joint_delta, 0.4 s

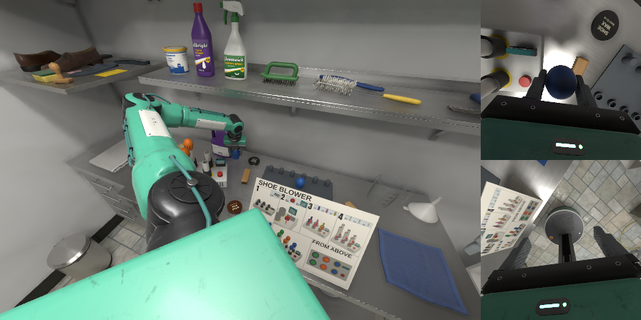R joints 111 25 -92 106 -70 92 -99, 499 -38 458, 0 0 -100, 0 -100 0, 110. L joints 70 100 -94 93 81 -60 60, 378 757 178, 9 18 -98, 89 -46 0, 48. Torso joints 856. Base. Head 65 40. Camera 91 80 756, 32 69 -65, 91 -42 0

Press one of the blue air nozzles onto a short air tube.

R500500500500499500499500 L503590490478558515393490 B500500500
